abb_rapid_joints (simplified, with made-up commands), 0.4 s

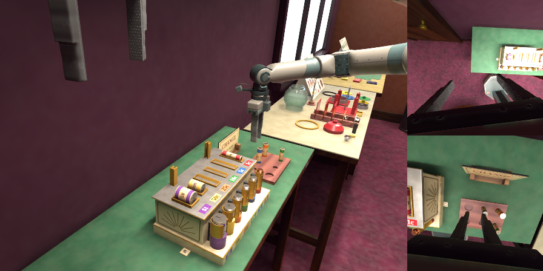R joints 62 58 -72 94 76 -86 -135, 586 -421 142, -4 1 -100, -19 -98 0, 36. L joints 121 38 -101 63 -72 108 -155, 686 374 585, 0 0 -100, 0 -100 0, 128. Torso joints 872. Base. Camera 431 725 673, 29 -86 -43, -94 -33 4
T_ROB_R: MoveAbsJ [61.5,57.9,-72.3,93.8,76.4,-85.7,-134.6], v10, fine, tool0;
T_ROB_R: g_MoveTo 35.5;
T_ROB_L: MoveAbsJ [120.7,38.4,-101.3,63.0,-72.3,107.8,-155.0], v10, fine, tool0;
T_ROB_L: g_MoveTo 128.0;
Set_torso [872.3];
Set_base [0.0,0.0,0.0];

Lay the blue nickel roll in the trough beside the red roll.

T_ROB_R: MoveAbsJ [61.8,51.1,-74.0,71.2,84.9,-94.7,-150.2], v300, fine, tool0;
T_ROB_L: MoveAbsJ [120.7,38.4,-101.3,63.1,-72.3,107.9,-154.9], v10, fine, tool0;
